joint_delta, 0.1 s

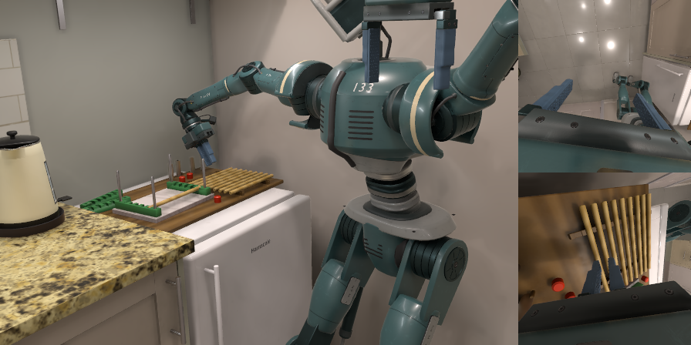R joints 62 103 -97 52 -55 99 103, 109 -679 79, -17 49 -85, -29 80 52, 15. L joints -8 139 20 77 137 -105 6, 389 412 454, 0 0 -100, 0 -100 0, 110. Torso joints 413. Base. Camera 960 920 535, -53 -81 -27, -83 56 -4

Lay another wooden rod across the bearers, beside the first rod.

R490465438429543489444500 B500500500
